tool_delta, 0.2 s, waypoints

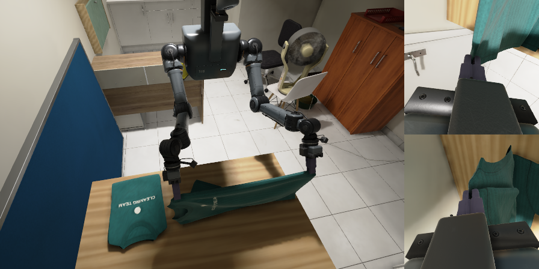R -98 783 352, 12 77 -63, -15 64 75, 4. L 516 783 479, 13 77 -63, -15 64 75, 4. Base. Camera 1838, 1 75 67, 100 -1 0

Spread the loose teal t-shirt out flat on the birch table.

R500496502500500500497 L499497503500500500498 B500500500
